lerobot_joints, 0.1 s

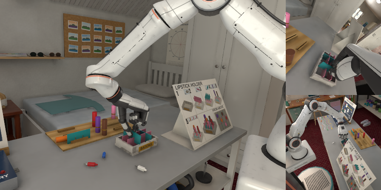R joints -12 44 90 -63 92 112, 604 -34 74, -7 -9 -99, -34 -94 11, 0, tips 22 58 176, 23 76 178, 9 64 89, -15 61 80, -31 59 72. Torso joints 539. Base. Camera 182 628 432, 49 -84 -24, -86 -51 7
{"j1.pos": -11.7, "j2.pos": 44.1, "j3.pos": 89.8, "j4.pos": -63.2, "j5.pos": 91.6, "j6.pos": 112.0, "grip.pos": 0, "thumb_x.pos": 21.6, "thumb_y.pos": 57.7, "thumb_z.pos": 175.6, "index_x.pos": 23.2, "index_y.pos": 76.3, "index_z.pos": 177.6, "middle_x.pos": 9.4, "middle_y.pos": 64.3, "middle_z.pos": 88.7, "ring_x.pos": -14.6, "ring_y.pos": 60.8, "ring_z.pos": 79.6, "little_x.pos": -31.1, "little_y.pos": 59.5, "little_z.pos": 72.3, "t1.pos": 539.2, "forward.pos": 0.0, "left.pos": 0.0, "turn_left.pos": 0.0}

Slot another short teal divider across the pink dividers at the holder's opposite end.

{"j1.pos": -11.6, "j2.pos": 45.0, "j3.pos": 88.9, "j4.pos": -63.1, "j5.pos": 92.0, "j6.pos": 111.2, "grip.pos": 0, "thumb_x.pos": 23.2, "thumb_y.pos": 70.1, "thumb_z.pos": 171.4, "index_x.pos": 26.0, "index_y.pos": 63.2, "index_z.pos": 172.7, "middle_x.pos": 9.3, "middle_y.pos": 63.7, "middle_z.pos": 88.7, "ring_x.pos": -14.9, "ring_y.pos": 61.3, "ring_z.pos": 79.3, "little_x.pos": -30.4, "little_y.pos": 59.4, "little_z.pos": 72.2, "t1.pos": 539.2, "forward.pos": -0.2, "left.pos": 0.2, "turn_left.pos": 0.0}
